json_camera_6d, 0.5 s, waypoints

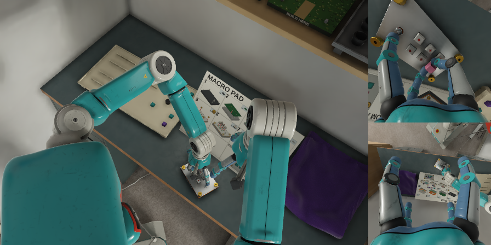R 135 98 736, -4 48 88, -26 -85 46, 126, tips 0 -73 123, 72 0 123, 0 72 123, -72 0 123. L 54 175 1289, -4 51 86, -88 39 -27, 11, tips 0 13 122, 76 0 122, 0 -12 121, -76 0 122. Base. Camera 1245, 4 -48 -88
{"right": {"position": [0.135, 0.098, 0.736], "rotation": [-0.966, 0.205, -0.159, -0.256, -0.853, 0.456], "gripper": 0.126, "thumb": [0.000, -0.073, 0.123], "index": [0.072, 0.000, 0.123], "middle": [0.000, 0.072, 0.123], "ring": [-0.072, 0.000, 0.123]}, "left": {"position": [0.054, 0.175, 1.289], "rotation": [0.473, 0.764, -0.439, -0.880, 0.390, -0.270], "gripper": 0.011, "thumb": [0.000, 0.013, 0.122], "index": [0.076, 0.000, 0.122], "middle": [0.000, -0.012, 0.121], "ring": [-0.076, 0.000, 0.122]}, "base": [0.000, 0.000, 0.000]}

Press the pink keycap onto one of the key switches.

{"right": {"position": [0.136, 0.098, 0.736], "rotation": [-0.966, 0.205, -0.159, -0.256, -0.853, 0.456], "gripper": 0.126, "thumb": [0.000, -0.073, 0.123], "index": [0.072, 0.000, 0.123], "middle": [0.000, 0.072, 0.123], "ring": [-0.072, 0.000, 0.123]}, "left": {"position": [0.052, 0.177, 1.296], "rotation": [0.476, 0.765, -0.433, -0.879, 0.391, -0.274], "gripper": 0.000, "thumb": [0.000, -0.001, 0.115], "index": [0.075, 0.000, 0.122], "middle": [0.000, 0.005, 0.112], "ring": [-0.075, 0.000, 0.122]}, "base": [0.000, 0.000, 0.000]}
